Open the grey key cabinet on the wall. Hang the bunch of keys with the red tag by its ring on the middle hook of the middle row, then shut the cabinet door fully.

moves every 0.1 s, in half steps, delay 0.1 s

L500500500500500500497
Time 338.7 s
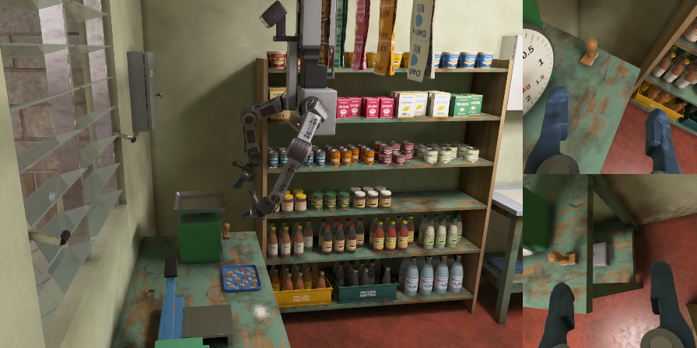C516 R469684831445571457468530590072e485588846 L492683727465552578592501540072e540598683

R513498477504494501500 L494492495497498500500
R532498440509486502496 L484478488491494498496
R548494404513478506500 L476464482487492496500
R557492388517474507497e503482425 L472456478484490497497
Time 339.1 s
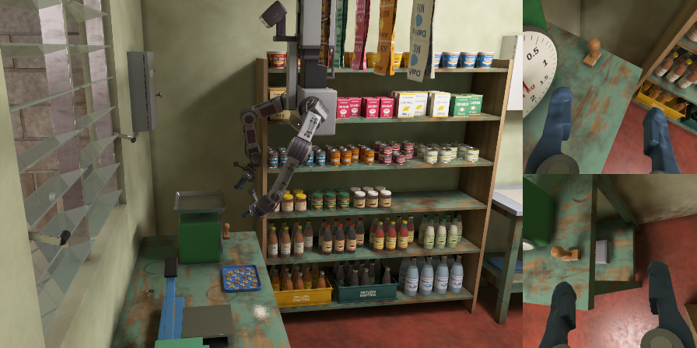C516 R473684823447572456462526589068e485587841 L490680726464555575591502542067e540594681

R559486386519472509500e504474420 L472456478484490497500
R560482387519470509497e503466430 L470456476484488497497
R556474392519466509500e501464450 L470456476484488494500
R554466398520464510497e497462473 L472456478484490494500
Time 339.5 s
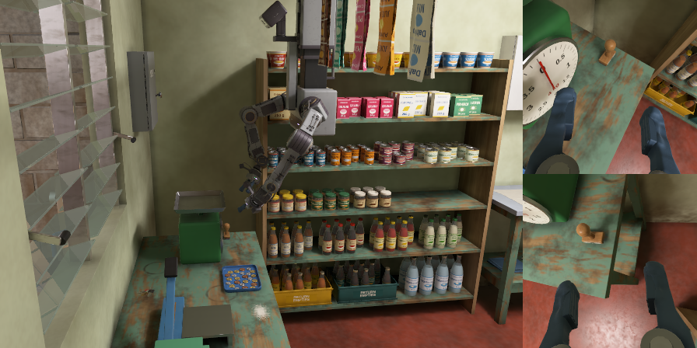C516 R482681804450574455446514583063e486582830 L485673722461563567588504548061e541586677

R547458408520462510500e494460489 L470456479484490497500
R539450420520462510500e494452489 L470456479484490497495
R530442433520462510500e496444483 L469456478484488497500
R522436448520462510496 L470456476484488497500
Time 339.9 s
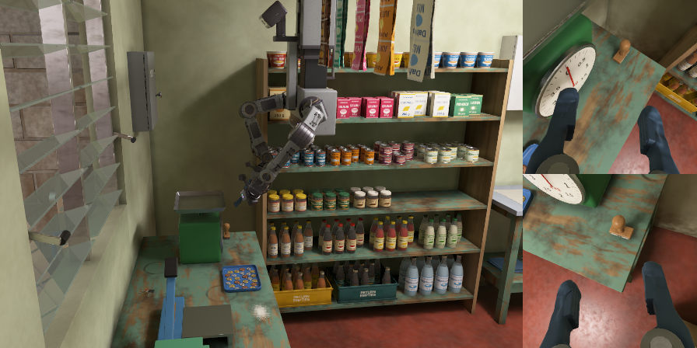C516 R490673789456577454429501570060e485575827 L480666718458570558585507553056e542580675

R515430462519460512500 L470456476484488497500
R506424478518460510500 L470456476484488497500
R498416493518460510500 L469456478484490497500
R491410508518462510500 L469456478484490497500
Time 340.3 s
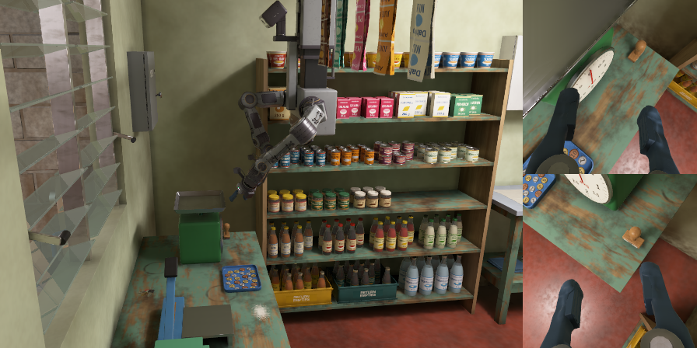C516 R491660785462579453415489551056e485561825 L475658714456575549581510558056e543575674

R484402521516462512500e519376517 L470456476484488497500
R476396533516460512500e528370535 L472456478484488497500
R478414531512468508500 L476466482486490498500
R486448519 L485480490
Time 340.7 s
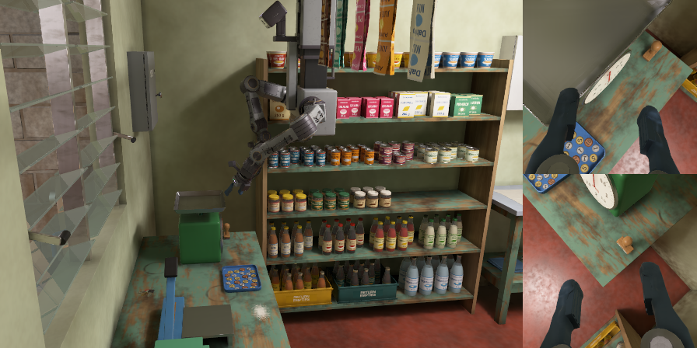C516 R488644789467582453407479530056e489540829 L471651710454580539577514562056e543572673

R493480507501492501500
hold
hold
hold
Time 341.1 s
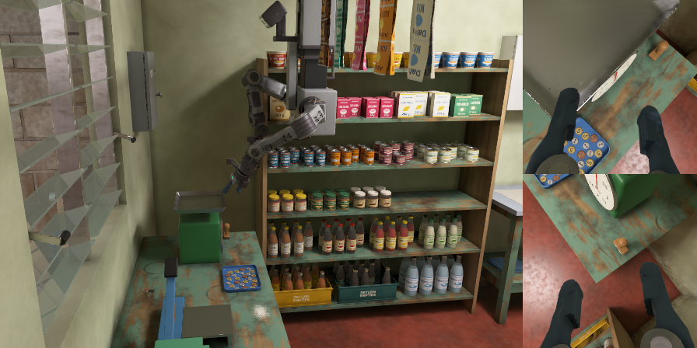C516 R488641790468582452406478526056e490537831 L470650710454581537577515562056e542571673

R500500500 B501500501
B507500508
B518500519
B530500533
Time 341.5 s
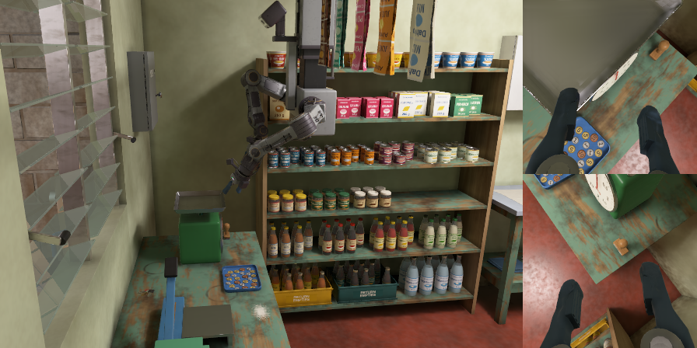C516 R485641788469582451405478524056e486538829 L469650707453581536575515564056e542571672

B542501545
B551502556
L499498499 B559503564
B564503570
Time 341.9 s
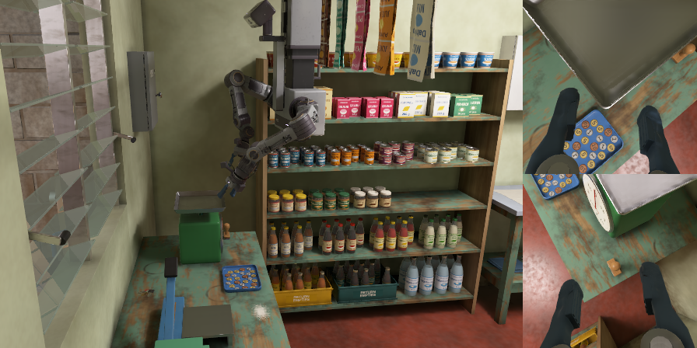C516 R467641772477582447403478509056e461538813 L463650690448581528565515575056e541571667

B567503574
B568503575
B566503573
B562503568
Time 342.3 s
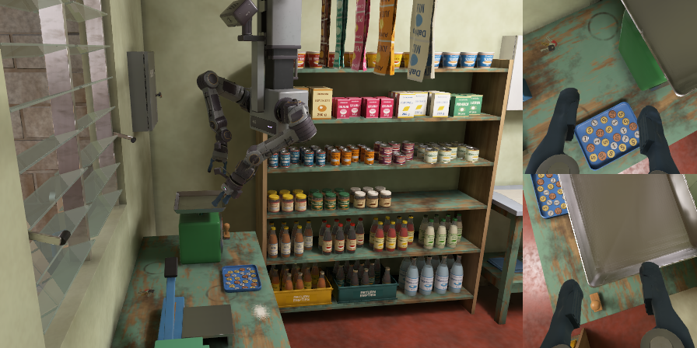C516 R446641745489582443403478488056e432538784 L460650664443581516547515587056e541571658

B556503562
B548502553
B538501542
B526501529
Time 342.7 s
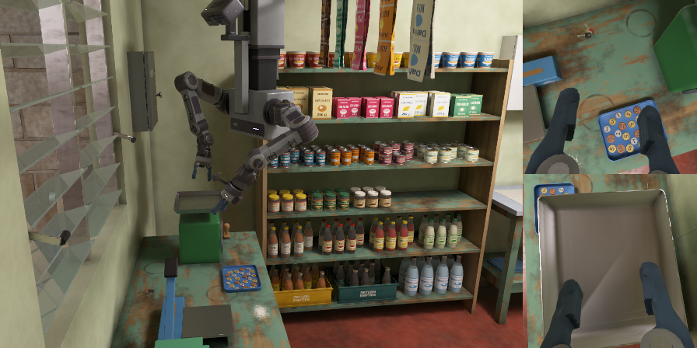C516 R434641723498582442406478473056e414538759 L461650645442581507533515593056e542571652

B514500516
B506500506
B506501505
B513503511
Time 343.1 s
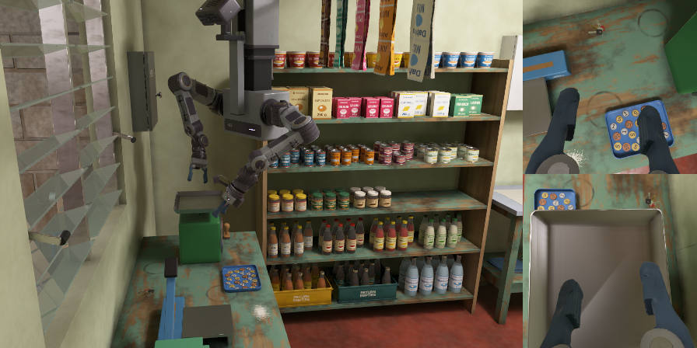C516 R433641718500582442407479470056e411538753 L462650641441581506530515594056e543571651

B522504519
B530505525
B537507531
B544508536
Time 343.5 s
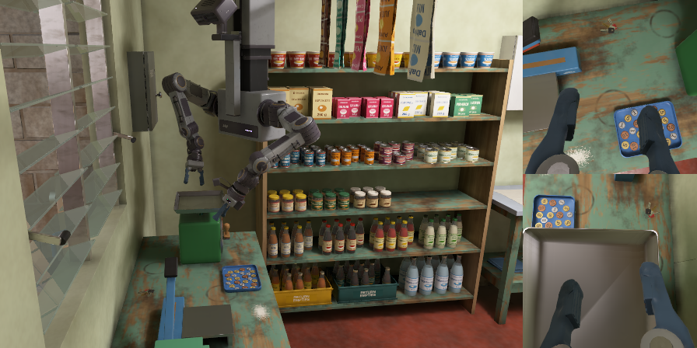C516 R429641705503582442409478464056e405538738 L463650630441581501523515596056e543571645

B550510541
B555511546
B559513551
B563514554
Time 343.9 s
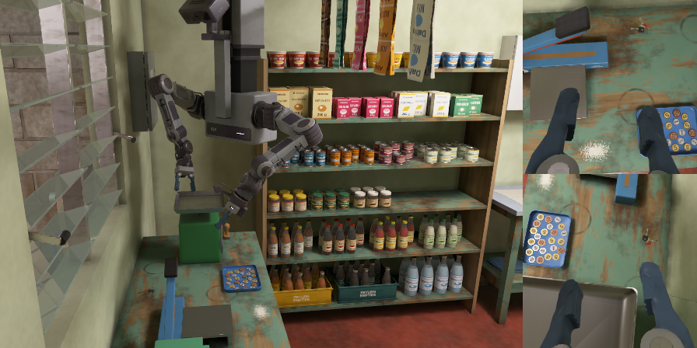C516 R423641678511582443415478452056e396538708 L468650608441581494510515598056e545571634

B567515557
B570515559
B571516561
B572517562
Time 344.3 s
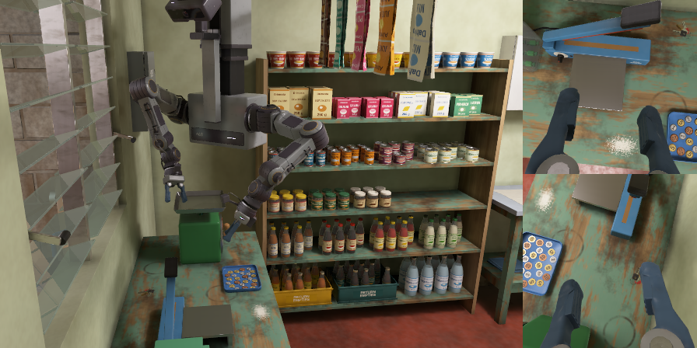C516 R422641642520582446424478439056e390538668 L477650582443581484494515599056e549571620

B573517562
B573516562
B571516561
B569515559
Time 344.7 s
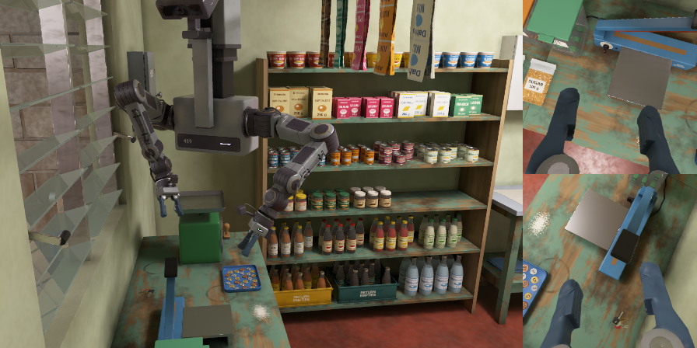C516 R427641606530582451436478426056e391538625 L493650556447581474476515596056e556571606

B566515556
B563514553
B559513550
B554511546
